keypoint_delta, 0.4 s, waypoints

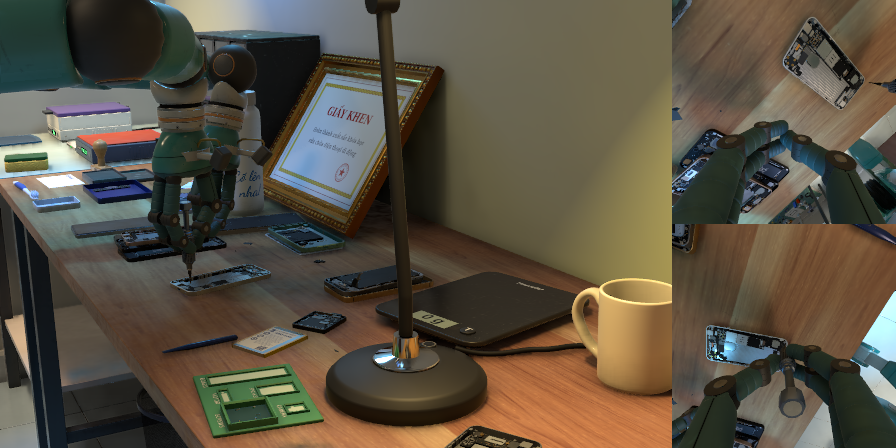R -199 315 1171, 0 100 0, -62 0 -79, 4, tips 0 -11 145, 12 10 146, -12 11 145. L -202 335 1324, -20 95 -24, -33 -29 -90, 0, tips 0 4 144, 12 -3 146, -12 -4 146. Base. Camera 391, -1 25 97, 100 2 0

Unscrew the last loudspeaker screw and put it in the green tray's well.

R500500498504499483495500519t500520489i500483492m500483492 L500500500t500500499i500501500m500500500 B500500500
